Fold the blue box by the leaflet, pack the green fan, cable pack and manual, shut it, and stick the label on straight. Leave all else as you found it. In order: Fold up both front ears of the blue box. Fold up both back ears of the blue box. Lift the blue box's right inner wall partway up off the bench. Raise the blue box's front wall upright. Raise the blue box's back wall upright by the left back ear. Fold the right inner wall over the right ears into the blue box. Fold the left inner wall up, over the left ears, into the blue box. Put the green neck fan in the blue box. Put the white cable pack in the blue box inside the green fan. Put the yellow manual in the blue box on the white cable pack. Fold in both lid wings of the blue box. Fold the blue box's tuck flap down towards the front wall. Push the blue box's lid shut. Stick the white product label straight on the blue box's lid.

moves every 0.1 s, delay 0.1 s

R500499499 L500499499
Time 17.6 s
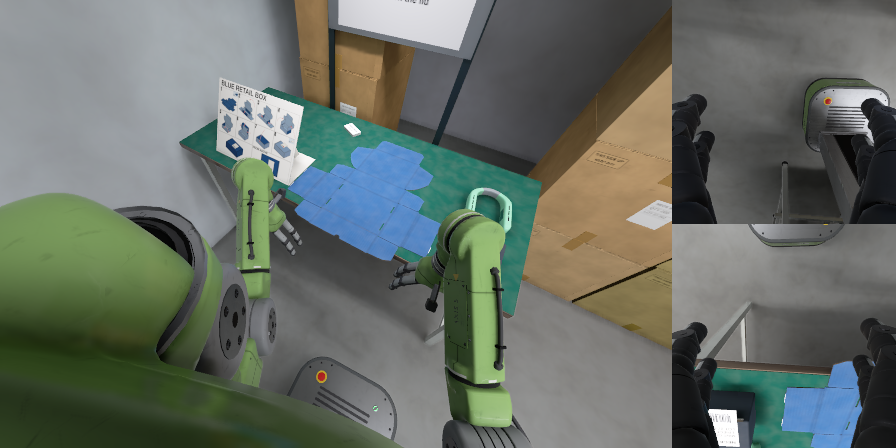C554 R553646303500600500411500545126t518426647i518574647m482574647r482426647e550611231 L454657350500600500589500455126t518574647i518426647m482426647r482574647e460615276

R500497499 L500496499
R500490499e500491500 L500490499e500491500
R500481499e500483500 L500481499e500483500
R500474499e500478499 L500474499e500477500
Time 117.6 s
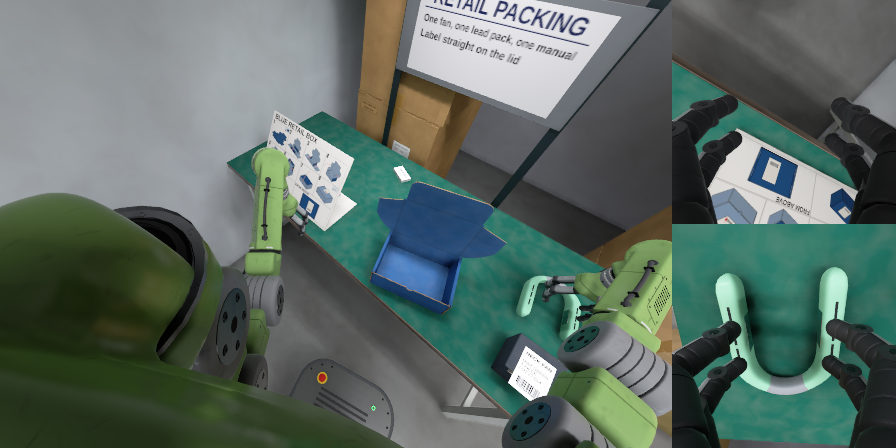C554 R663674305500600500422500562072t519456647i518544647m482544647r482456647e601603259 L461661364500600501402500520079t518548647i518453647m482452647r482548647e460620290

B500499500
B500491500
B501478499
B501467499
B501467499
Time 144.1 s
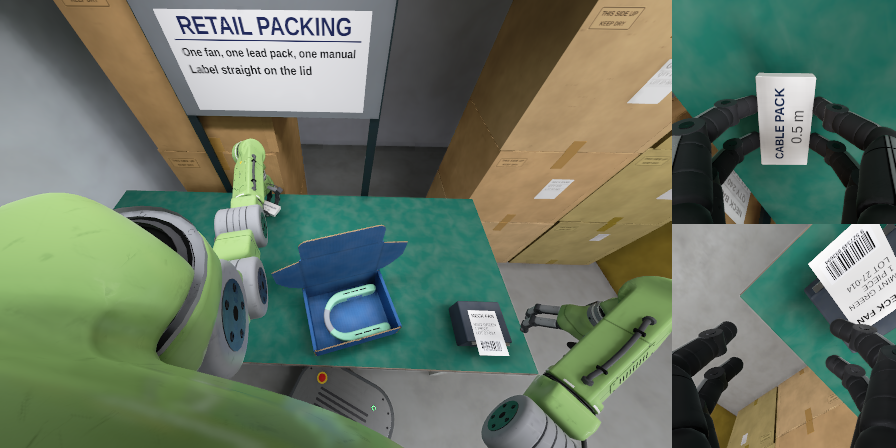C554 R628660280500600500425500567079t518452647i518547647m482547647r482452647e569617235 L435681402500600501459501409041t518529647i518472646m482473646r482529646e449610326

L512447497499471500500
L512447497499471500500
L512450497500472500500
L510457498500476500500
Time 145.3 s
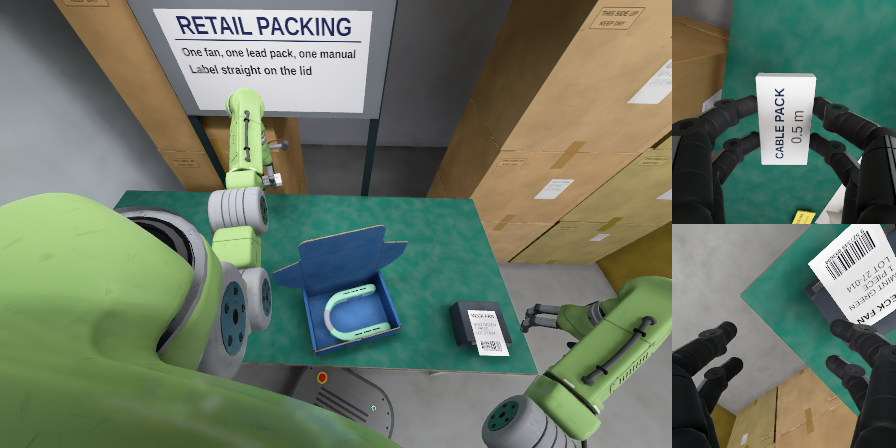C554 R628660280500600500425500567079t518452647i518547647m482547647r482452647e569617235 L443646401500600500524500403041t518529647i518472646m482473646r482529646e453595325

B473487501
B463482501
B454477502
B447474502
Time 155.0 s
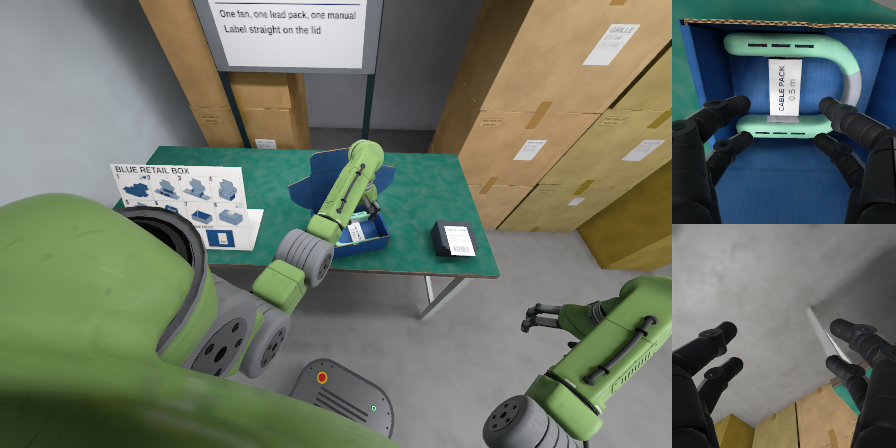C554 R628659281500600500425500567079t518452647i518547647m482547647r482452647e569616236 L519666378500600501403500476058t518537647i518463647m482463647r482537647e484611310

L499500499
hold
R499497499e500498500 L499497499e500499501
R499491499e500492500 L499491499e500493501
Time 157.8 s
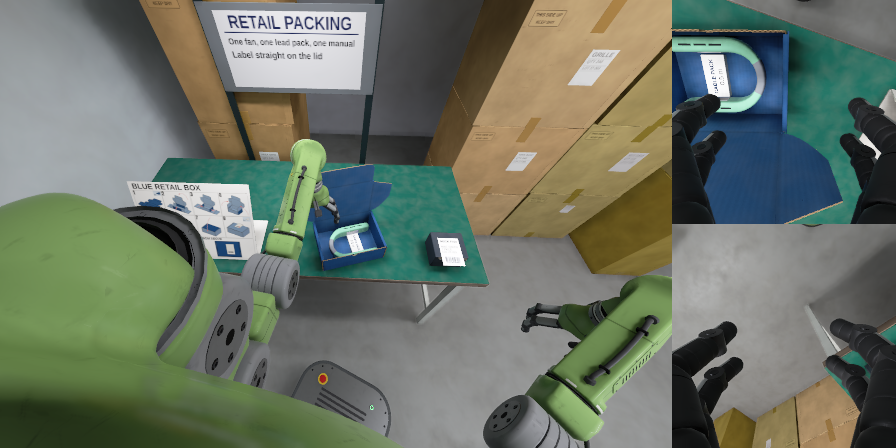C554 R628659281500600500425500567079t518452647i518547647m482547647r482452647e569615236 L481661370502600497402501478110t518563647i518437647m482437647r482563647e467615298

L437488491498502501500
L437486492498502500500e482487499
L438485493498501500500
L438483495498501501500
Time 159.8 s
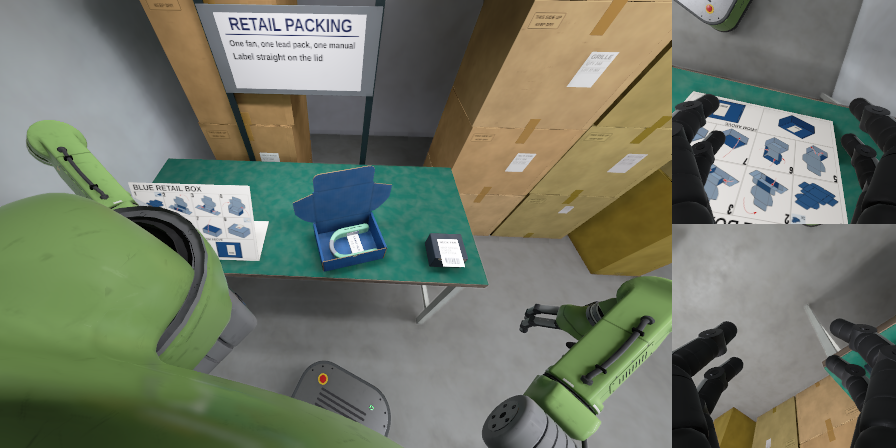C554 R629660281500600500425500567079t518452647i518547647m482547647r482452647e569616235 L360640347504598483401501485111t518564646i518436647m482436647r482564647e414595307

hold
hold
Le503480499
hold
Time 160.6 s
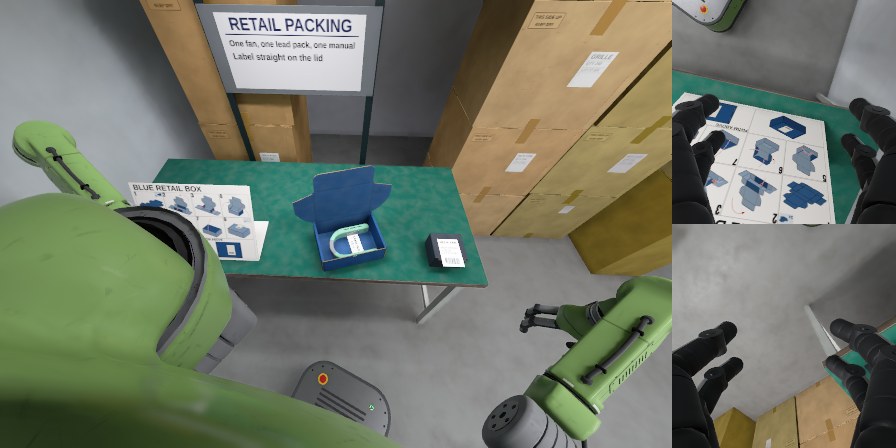C554 R629660281500600500425500567079t518452647i518547647m482547647r482452647e569616235 L355639345503599483401500486111t518564646i518436647m482436647r482564647e411595307

hold
hold
B501502500
B505508498
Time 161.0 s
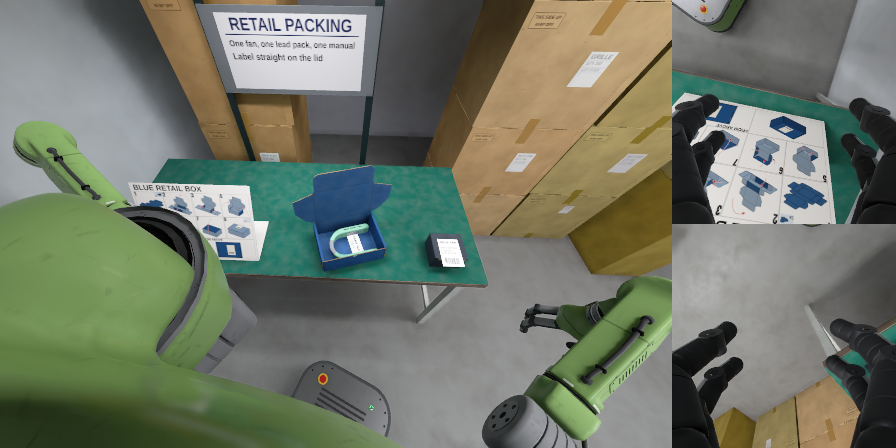C554 R629660281500600500425500567079t518452647i518547647m482547647r482452647e569616236 L355639345502599483401500486111t518564646i518436647m482436647r482564647e411595307

L500499499 B512517496
B519526494
B524534493
B529542492
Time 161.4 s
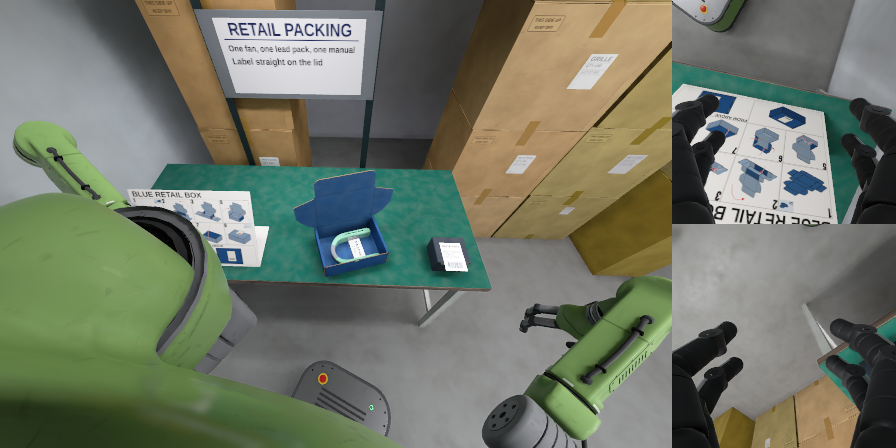C554 R628661282500600500425499567079t518452647i518547647m482547647r482452647e568616238 L355638346502599484401500486111t518564646i518436647m482436647r482564647e410595310

B534548491
B538552489
B539555488
B540557488
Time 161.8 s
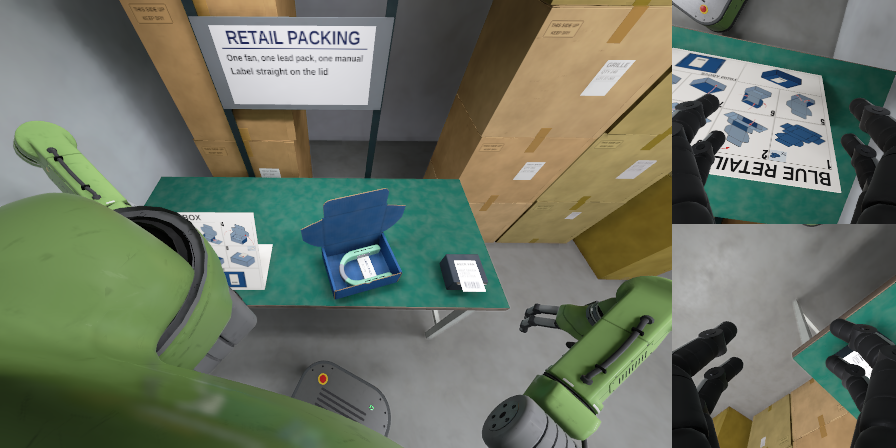C554 R629660281500600500425500567079t518452647i518547647m482547647r482452647e570616236 L355639345503599483401500486111t518564646i518436647m482436647r482564647e411595307

B541557488
B540556488
B538553489
B535550490
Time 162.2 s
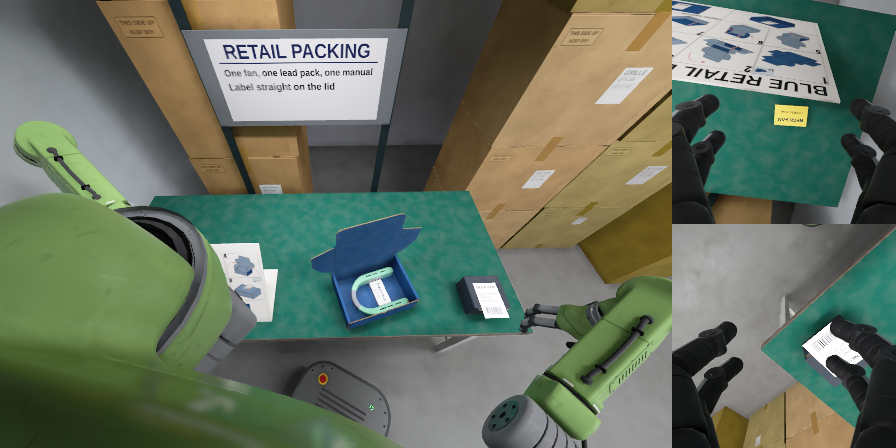C554 R629660281500600499425500567079t518452647i518547647m482547647r482452647e571616232 L355640345503598483401500486111t518564646i518436647m482436647r482564647e413595303

B532544491
B527538492
B521530493
B515522495
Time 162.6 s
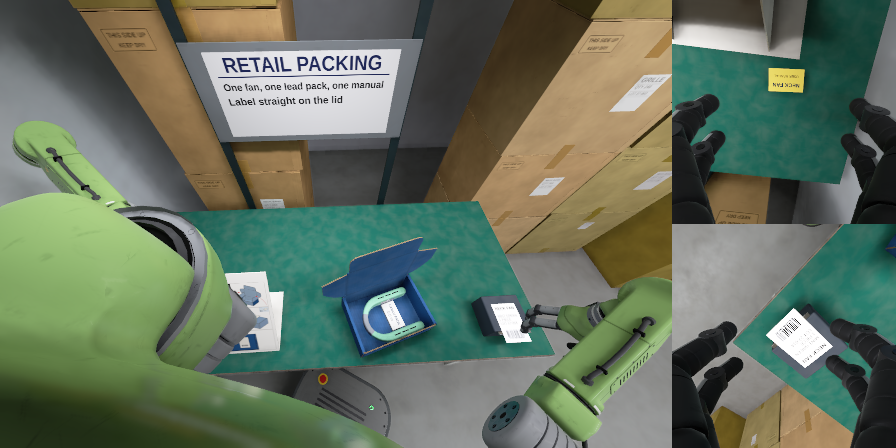C555 R629660280500600499425501567079t518452647i518547647m482547647r482452647e571616232 L356640344503598483401500486111t518564646i518436647m482436647r482564647e413595303

B509512497
hold
hold
hold
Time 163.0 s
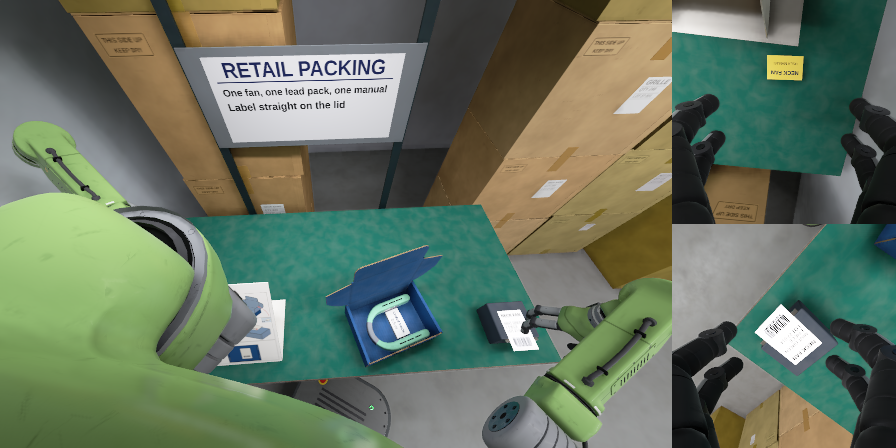C555 R629660279500600499425500567079t518452647i518547647m482547647r482452647e570616234 L356640344503598483401500486111t518564646i518436647m482436647r482564647e412595305

hold
hold
hold
hold
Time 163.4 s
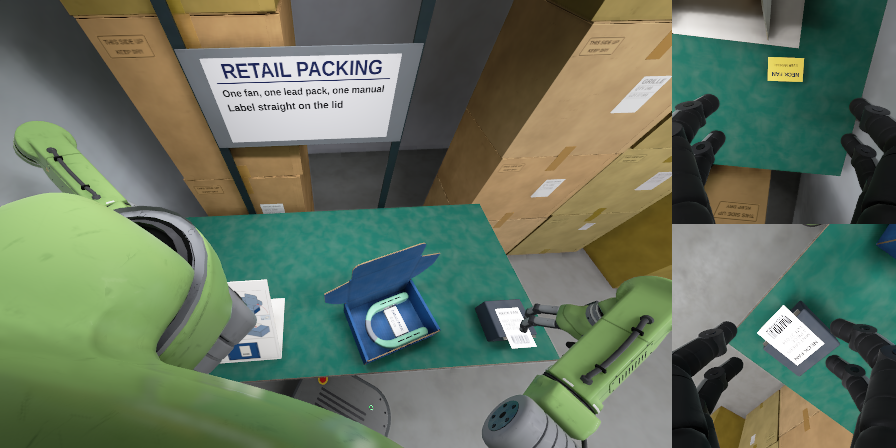C554 R628660281500600500425500567079t518452647i518547647m482547647r482452647e569616236 L355639345502599483401500485111t518564646i518436647m482436647r482564647e410595308

hold
hold
hold
L502513497t500501500i500499499
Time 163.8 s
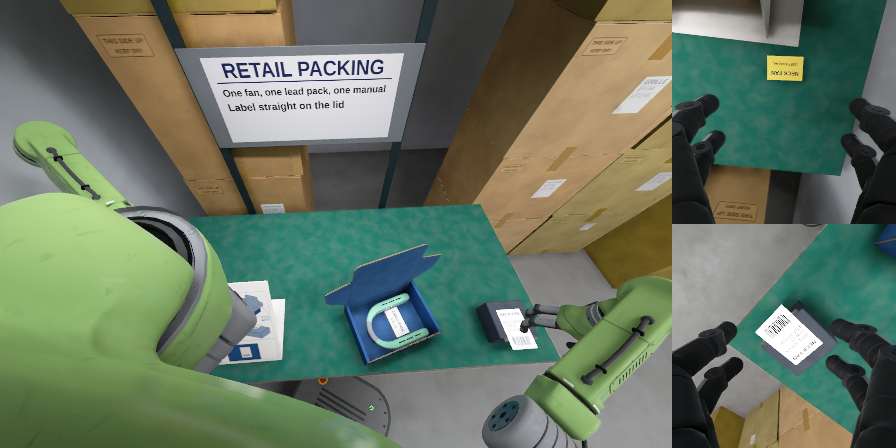C554 R629660280500600500425500567079t518452647i518547647m482547647r482452647e570616235 L355639345502599483401500486111t518564646i518436647m482436647r482564647e411595307

L501530497t500502500i500498499m500498499r500502499e503517497
L501544496i500498500e505521496
L500548496
L501550495
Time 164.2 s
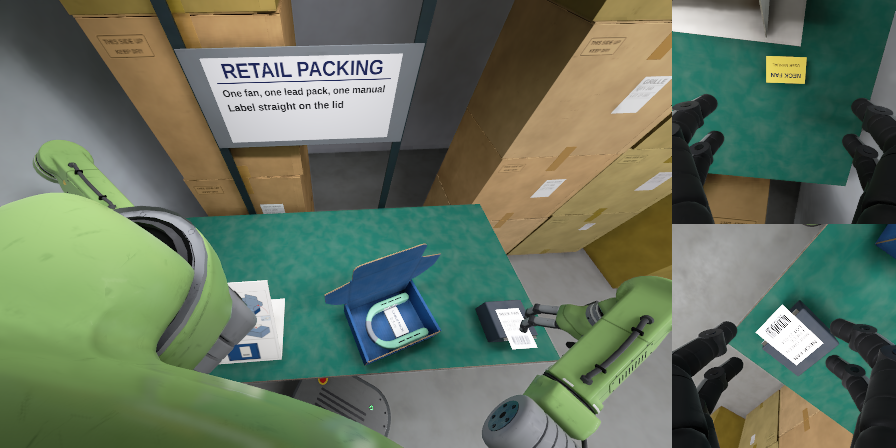C554 R629660281500600500425500567079t518452647i518547647m482547647r482452647e569616236 L355650344503598483401500485115t518565646i518435646m482435647r482565647e412601306

L501549494
L502549492
L502549490
L501548488
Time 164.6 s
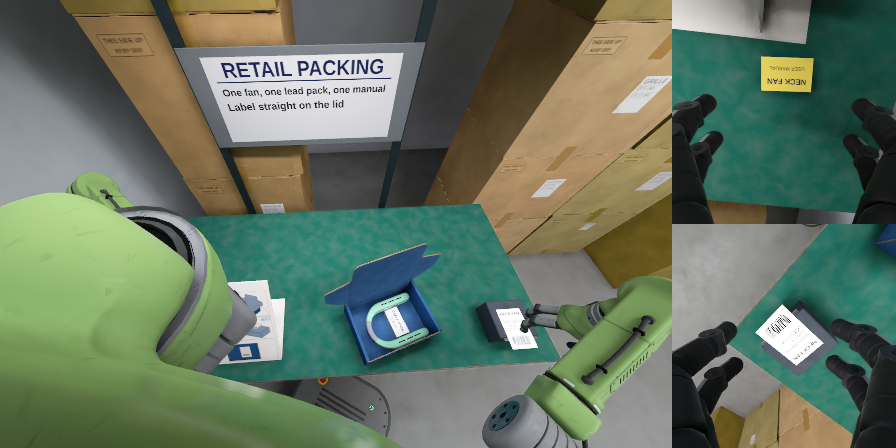C554 R629660281500600500425500567079t518452647i518547647m482547647r482452647e569616236 L356673342503598483401501486116t518566646i518434647m482434646r482566646e413611304

L501547486
L501542486
L502535488
L501520492
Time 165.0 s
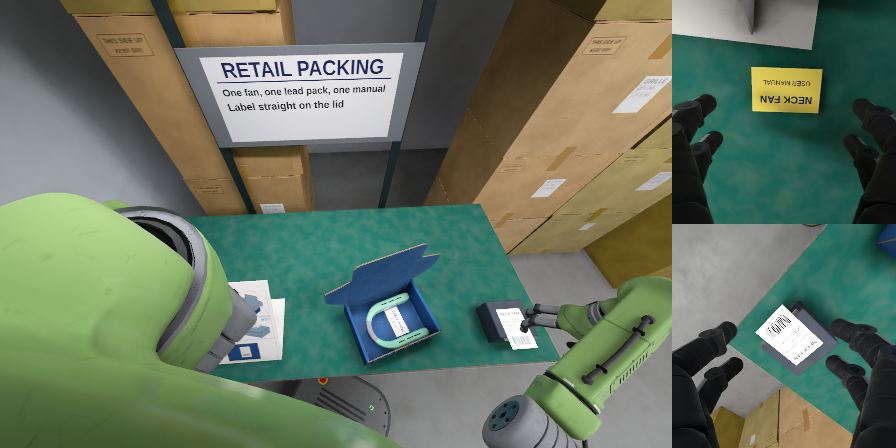C554 R629660281500600500425500567079t518452647i518547647m482547647r482452647e569616236 L356692337503598483401501486116t518566646i518434647m482434646r482566646e414618301

hold
hold
hold
L501499499500501500500
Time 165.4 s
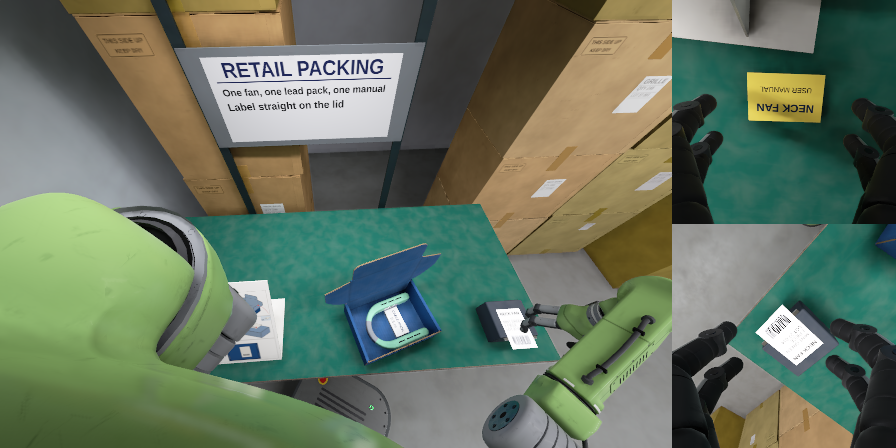C554 R629660281500600500425500567079t518452647i518547647m482547647r482452647e569616236 L356696336503598483401500486116t518566646i518434647m482434646r482566646e415620300

L500501499
L500511496501500500500
L500523492
L501530490501500500500
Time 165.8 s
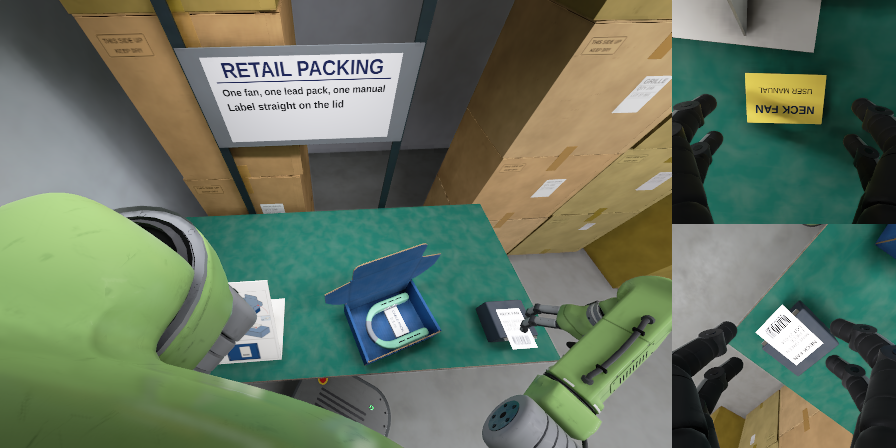C554 R629660281500600500425500567079t518452647i518547647m482547647r482452647e569616236 L356699335503599483401500486116t518566646i518434647m482434646r482566646e414620300

L501530492502500501500
L501525495
L501517497
L500507499
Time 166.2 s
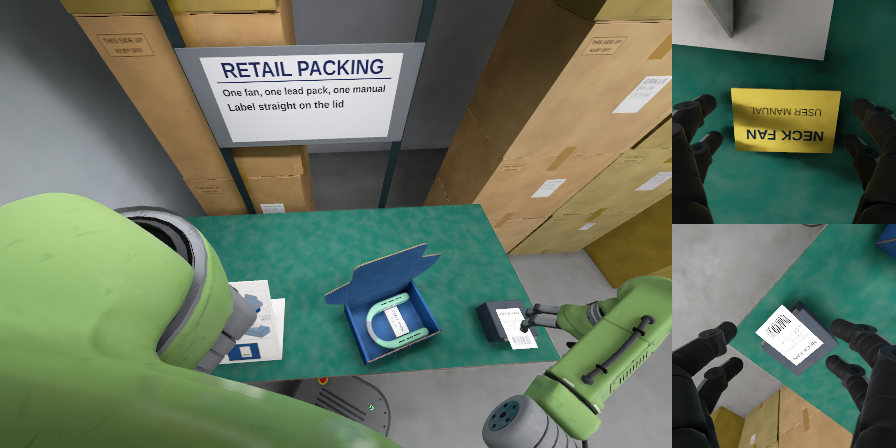C554 R629660281500600500425500567079t518452647i518547647m482547647r482452647e569616236 L356711333502599485401500486116t518566646i518434647m482434646r482566646e413621300

hold
L500499499
hold
Lt500496500i500502499m500504500r500496500
Lt500490500i500508499m500510500r500490500
Lt500487500i500511499m500513500r500487500
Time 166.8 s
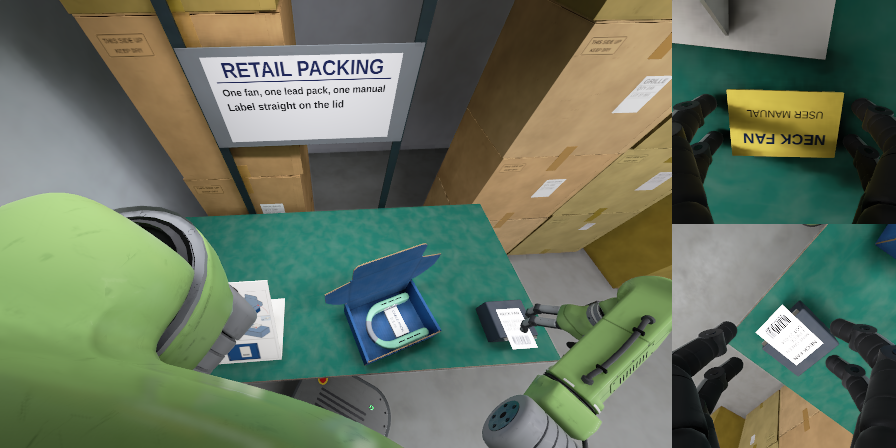C554 R629660281500600500425500567079t518452647i518547647m482547647r482452647e569616236 L356712333502599485401500486115t518565646i518435647m482435646r482565646e412620300

Lt500495501i500502501m500502501r500498501
Lt500501501i500502501m500502501r500498501
Lt500502501i500502501m500502501r500498501
Lt500501500m500504500r500496500
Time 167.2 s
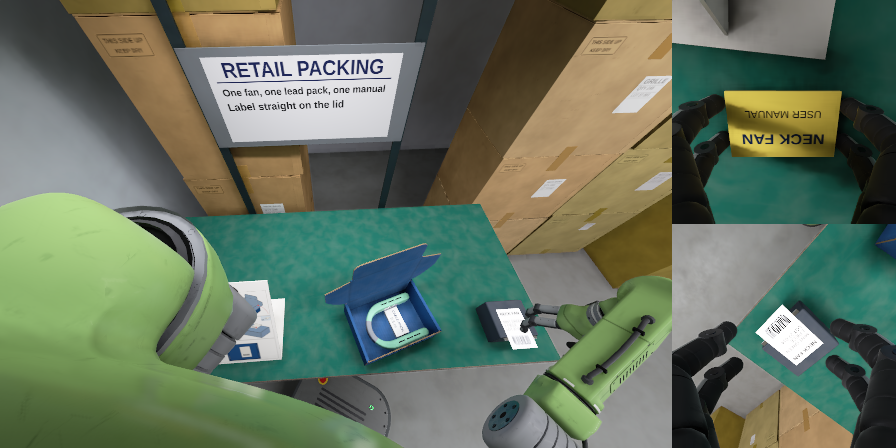C554 R629660281500600500425500567079t518452647i518547647m482547647r482452647e569616236 L356712333502599485401500486100t518556647i518441647m482442647r482558647e413620300

Lt500500499i500500499m500500499r500500499
Lt500495499i500504499m500503499r500497499
Li500504500r500497500
Lt500499500i500501500m500501500r500499500
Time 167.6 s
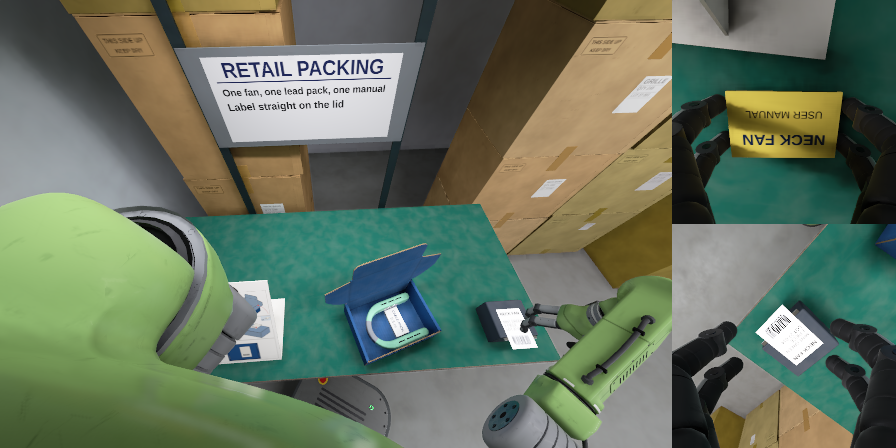C554 R629660281500600500425500567079t518452647i518547647m482547647r482452647e569616236 L356712333502599485401500486097t518556647i518444646m482445647r482555646e413620300

Lt500500501i500502501m500502501r500498501
Lt500499501i500504501m500504501r500496501
Lr500496500
Lt500498500
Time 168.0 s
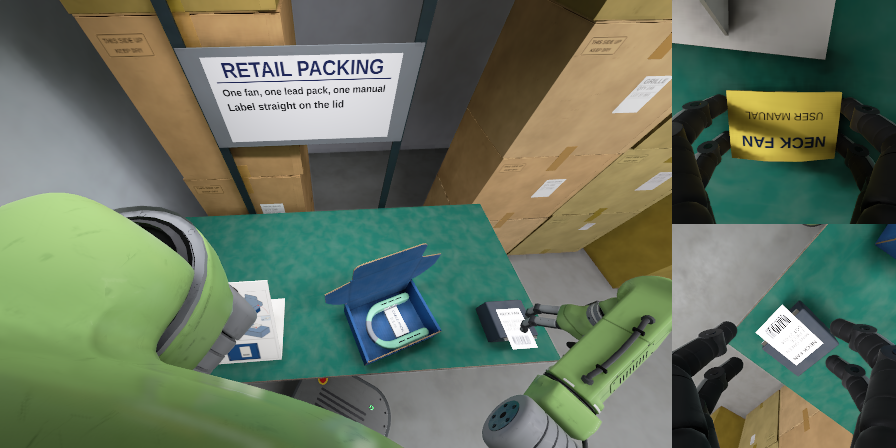C554 R629660281500600500425500567079t518452647i518547647m482547647r482452647e569616236 L356712333502599485401500486093t518555647i518446647m482448647r482553647e413620300

Li500503500
hold
Lt500498500i500503500m500502500r500498500
Lr500497500
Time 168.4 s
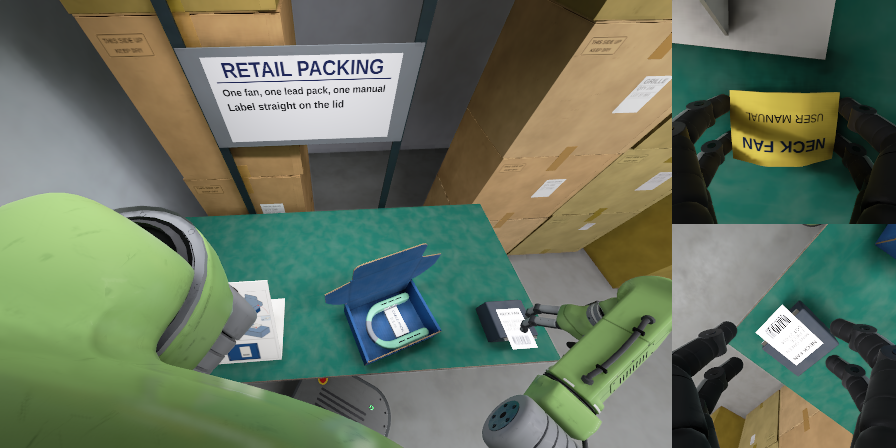C554 R629660281500600500425500567079t518452647i518547647m482547647r482452647e569616236 L356712333502599485401500486089t518553647i518448647m482450647r482550647e413620300

hold
Lr500499500
Li500501500
Lt500498499i500502499r500499500
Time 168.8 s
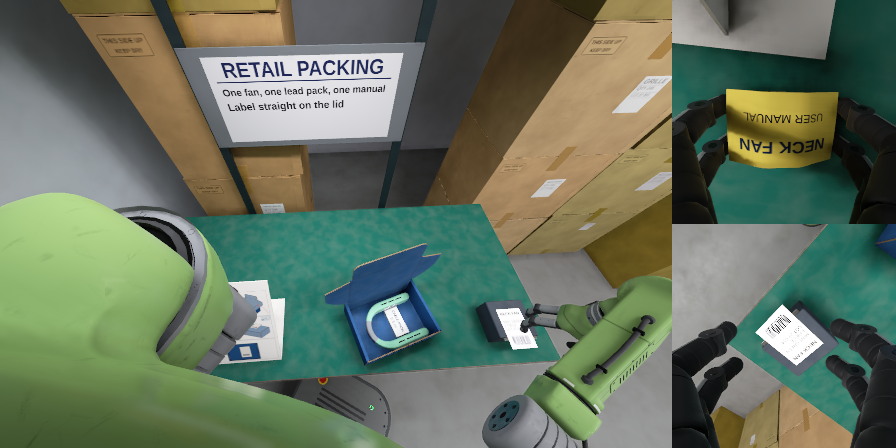C554 R629660281500600500425500567079t518452647i518547647m482547647r482452647e569616236 L356712333502599485401500486086t518552647i518449647m482452647r482548647e413620300

hold
Lt500499500i500501500
hold
Lr500501500
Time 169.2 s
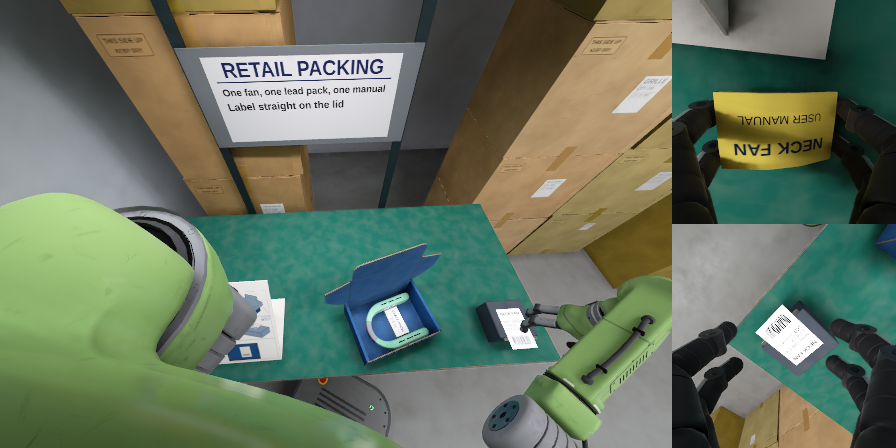C554 R629660281500600500425500567079t518452647i518547647m482547647r482452647e569616236 L356712333502599485401500486084t518551646i518451646m482452647r482548647e413620300

Lt500501500i500499500m500499500
Lt500502500i500498500m500498500r500502500
Lt500503500i500497500m500497500r500503500
Lt500503500i500497500m500497500r500503500
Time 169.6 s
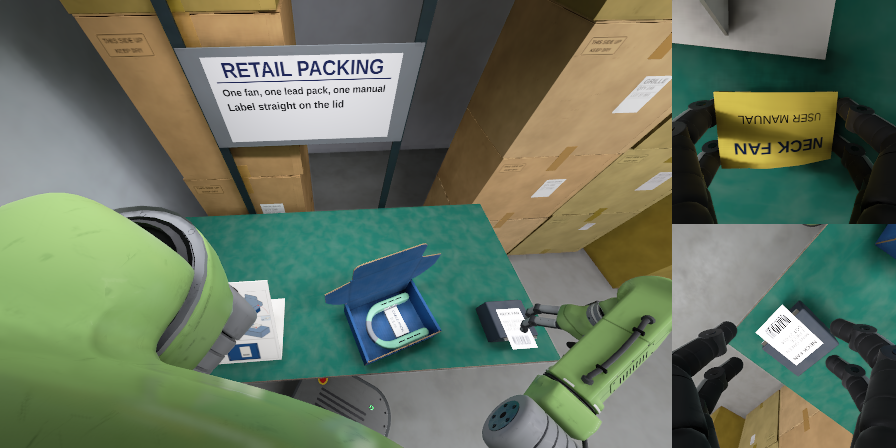C554 R629660281500600500425500567079t518452647i518547647m482547647r482452647e569616236 L356712333502599485401500486085t518552647i518450647m482451647r482549647e413620300

Lt500505500i500494500m500494500r500507500
Lt500510500i500489500m500489500r500512500
Lt500510500i500488500m500487500r500513500
hold
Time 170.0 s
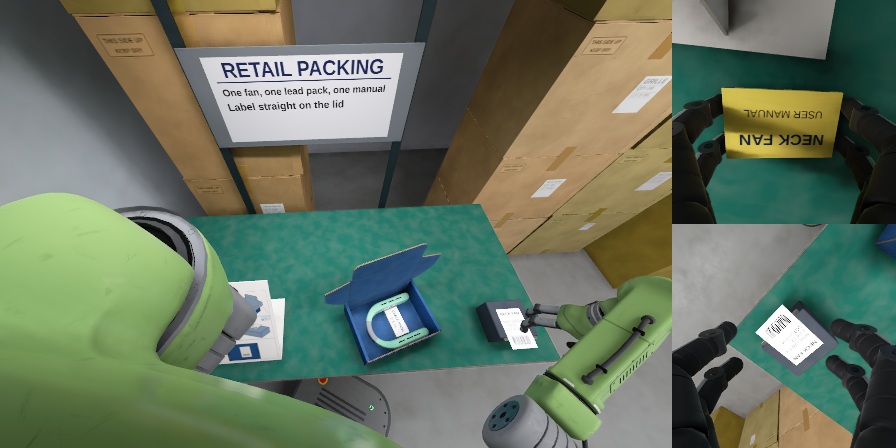C554 R629660281500600500425500567079t518452647i518547647m482547647r482452647e569616236 L356712333502599485401500486094t518556647i518446647m482447647r482554647e413620300

hold
hold
hold
hold
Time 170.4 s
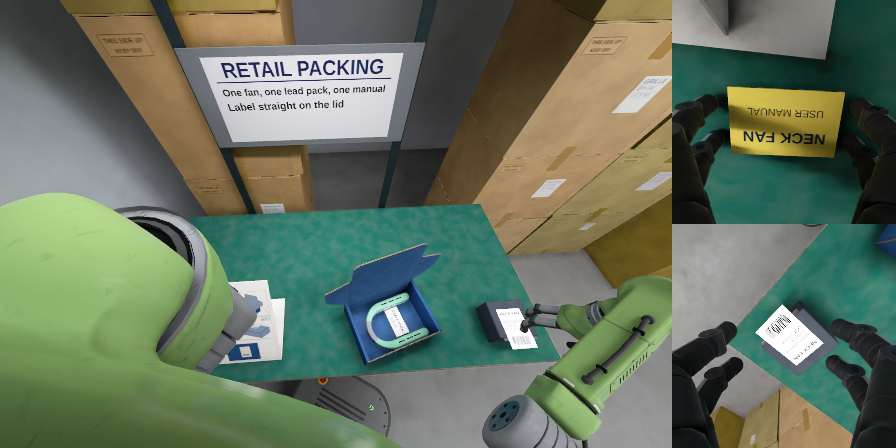C554 R629660281500600500425500567079t518452647i518547647m482547647r482452647e569616236 L356712333502599485401500486113t518565647i518436647m482435647r482565647e413620300

hold
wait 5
L500489499500501500500
L500480500500499500500
L500477502500489501500
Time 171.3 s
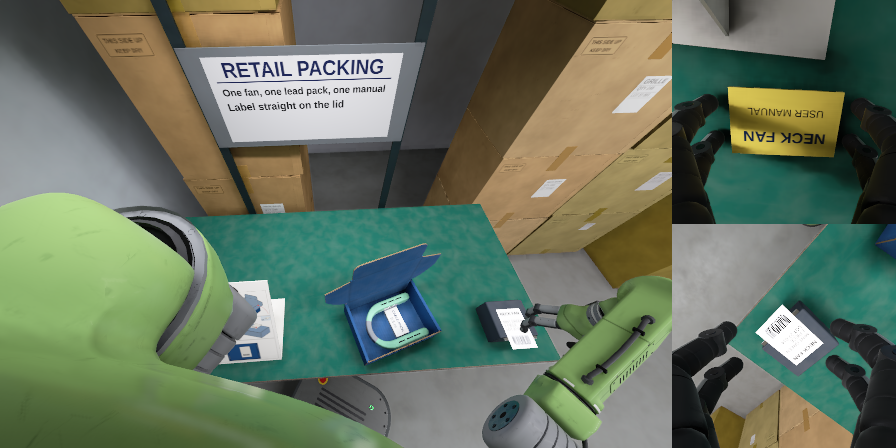C554 R629660281500600500425500567079t518452647i518547647m482547647r482452647e569616236 L356711333502599485401500487114t518565647i518436647m482435647r482565647e413621300

L500480501501480502500
L500488500501483501500
hold
hold
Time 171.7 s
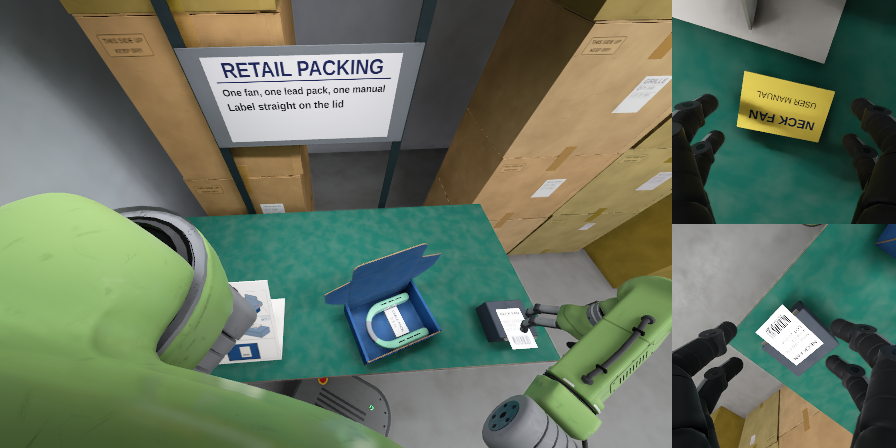C554 R629660281500600500425500567079t518452647i518547647m482547647r482452647e569616236 L356704334503599486405498469114t518565647i518435647m482435647r482565647e414621298

hold
L500496500500485501500t500494500i500505500m500504500r500495500
L500493500501470503500t500488500i500510500m500509500r500489500
L500493500502463504500t500488500i500511500m500510500r500488500
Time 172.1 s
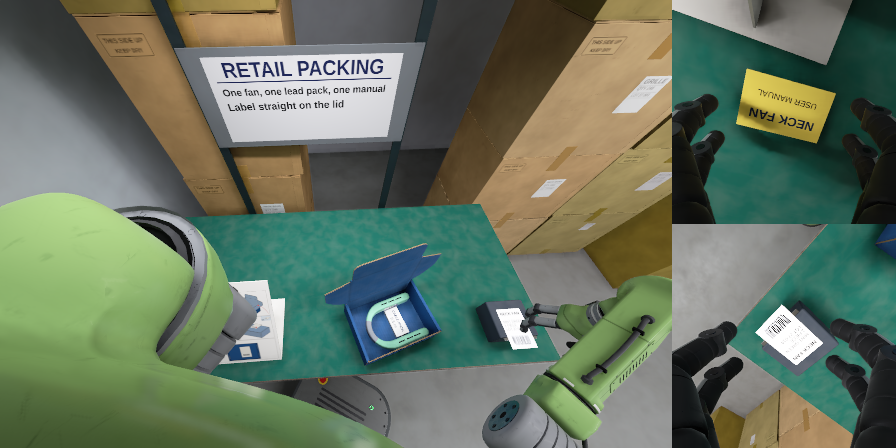C554 R629660281500600500425500567079t518452647i518547647m482547647r482452647e570616236 L356703334504599486406499465113t518565647i518436647m482435647r482565647e414621299

L501496499501463503500t500492500i500511500m500510500r500489500
L500497499501462503500t500496500i500509500m500510500r500495500
L501500498502462503500t500497500i500504500m500503500r500495500e502504495
L501501498502463503500t500495500i500503500m500503500r500496500
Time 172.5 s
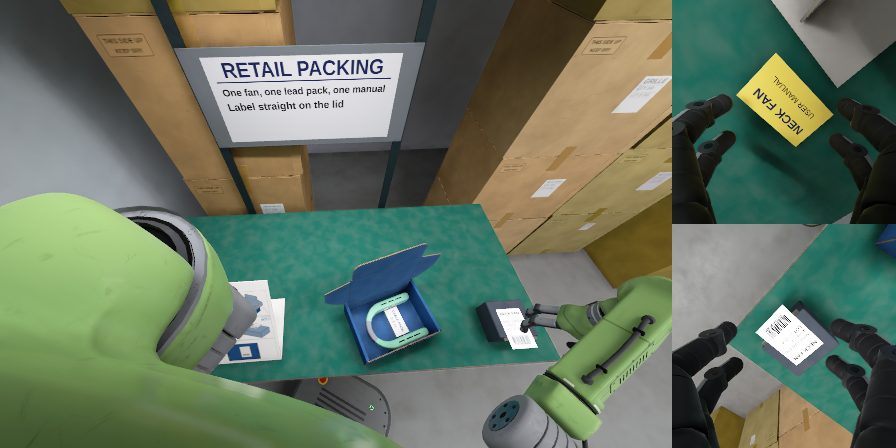C554 R629660281500600500425500567079t518452647i518547647m482547647r482452647e569616236 L356701334505599490437495423089t518552647i518448647m482446647r482552647e414620297

L500501497501463503500t500502500i500505500m500504500r500495500
L500501497501463503500t500489500i500524498m500524498r500477498
L501502498502465503500t500499500i500501500m500502500r500499500
L501501498501478502500t500489499i500510499m500511499r500489499
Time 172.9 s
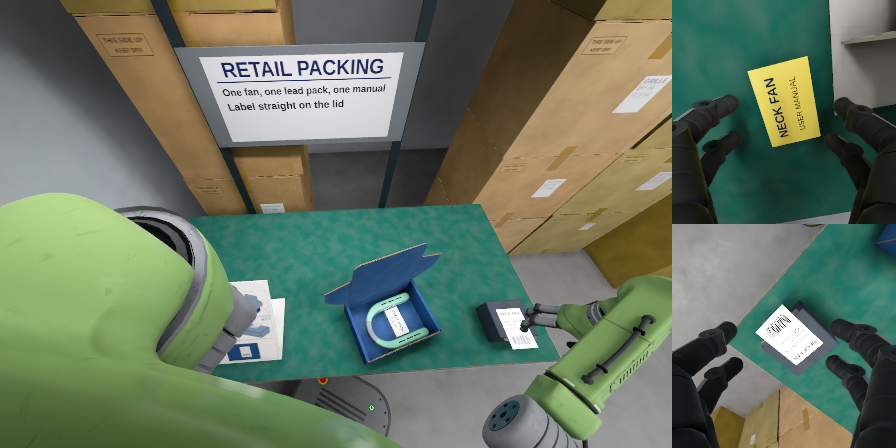C554 R629660281500600500425500567079t518452647i518547647m482547647r482452647e569616236 L356702334505600494485495401081t518550647i518453647m482452647r482547647e415621295

Lt500503499i500488500m500489500r500511500
Lt500503500r500508500
hold
hold
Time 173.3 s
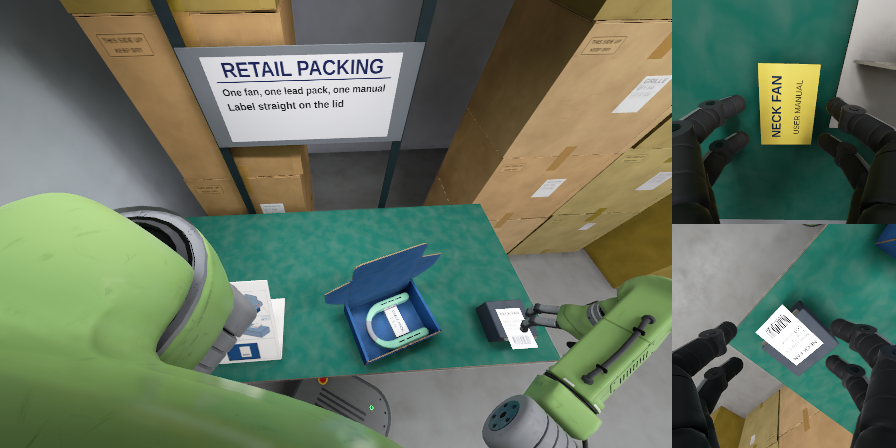C554 R629660281500600500425500567079t518452647i518547647m482547647r482452647e569616236 L356702334504600496512496401068t518544646i518459647m482459647r482541646e416622294

hold
Re500501500 Le499492501
hold
hold
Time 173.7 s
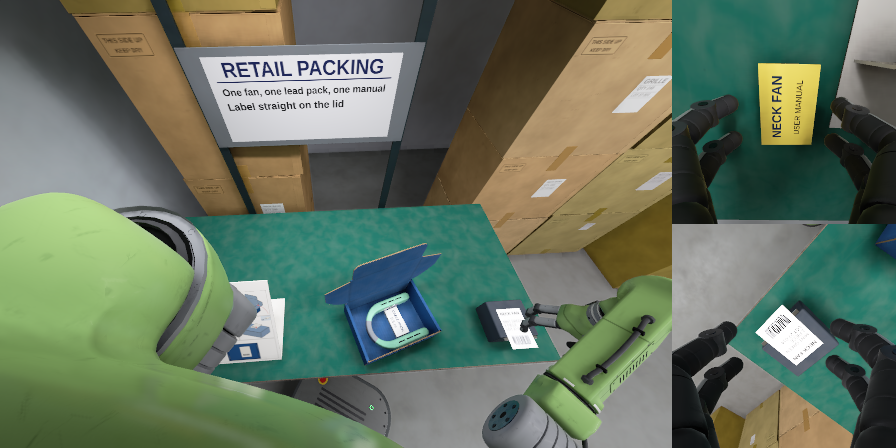C554 R629660281500600500425500567079t518452647i518547647m482547647r482452647e569617236 L356703334504600496511496401079t518548647i518453646m482453647r482547647e416622295

hold
hold
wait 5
L500499498
L497499497 B503498500
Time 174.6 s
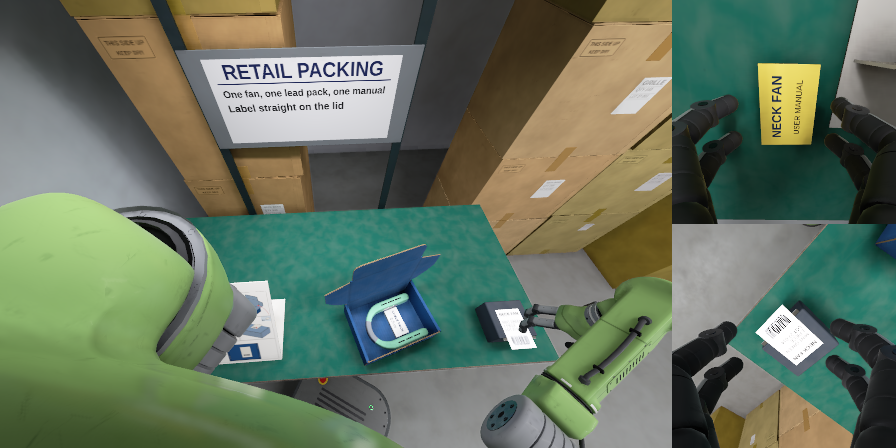C554 R629661281500600500425500567079t518452647i518547647m482547647r482452647e569617236 L356704334504600496511496401079t518548647i518453646m482453647r482547647e416621295

L494499496 B506496500
L492498495 B509494501
L491498494 B510493501
L491499493 B512493501
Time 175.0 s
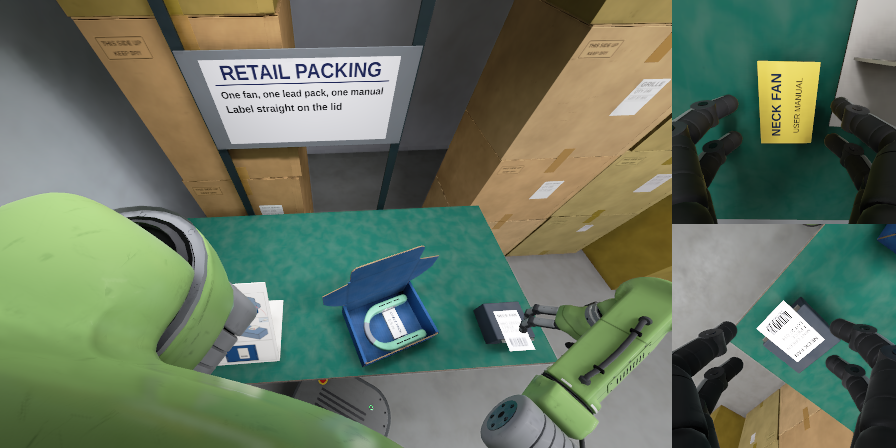C554 R629661281500600500425500567079t518452647i518547647m482547647r482452647e570618236 L353704333504600497511496401079t518548647i518453646m482453647r482547647e414620295

L491499493 B511493500
L491498494 B510494500
L492499495 B507495500
L494499495 B505497500
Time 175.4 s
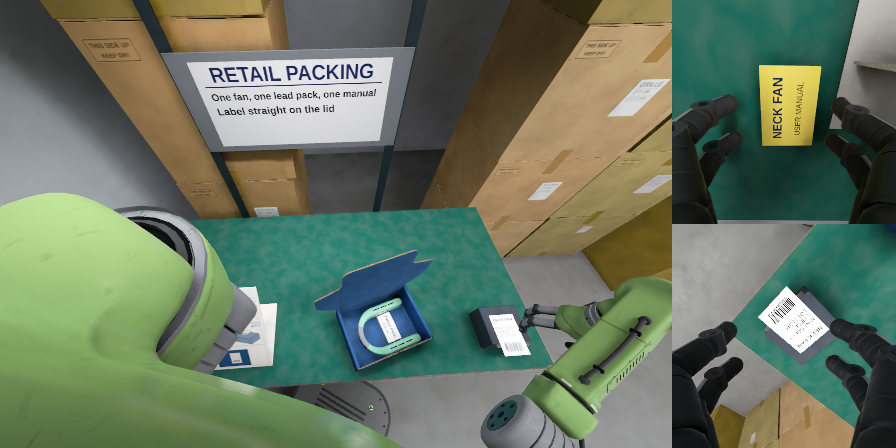C554 R628661281500600500425500567079t518452647i518547647m482547647r482452647e569617235 L349704330504600496511496401079t518548647i518453646m482453647r482547647e410618294

hold
L500500498
hold
hold
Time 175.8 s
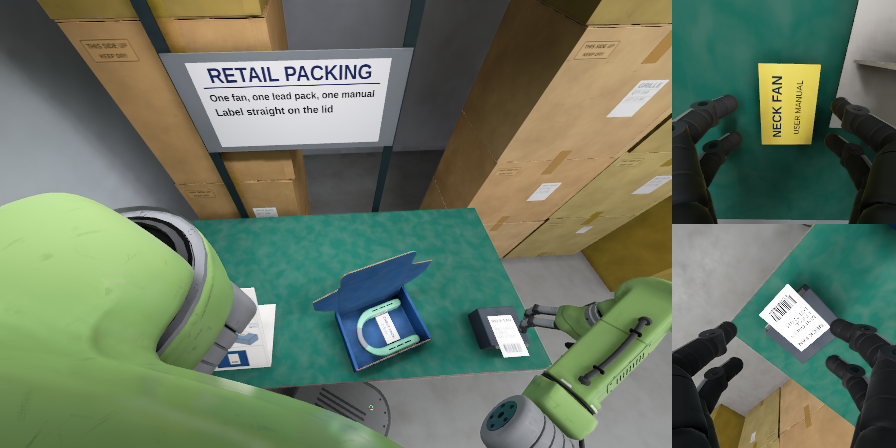C554 R628661281500600500425500567079t518452647i518547647m482547647r482452647e569617235 L348704329504600496511496401079t518548647i518453646m482453647r482547647e409618294

hold
hold
hold
hold
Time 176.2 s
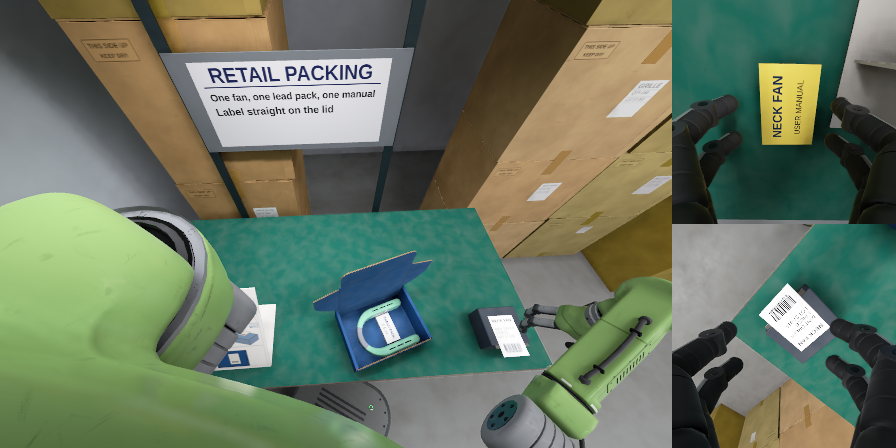C554 R629661281500600500425500567079t518452647i518547647m482547647r482452647e570617236 L348704330504600496511496401079t518548647i518453646m482453647r482547647e410618295

hold
L500507496
L500514495
L500517495
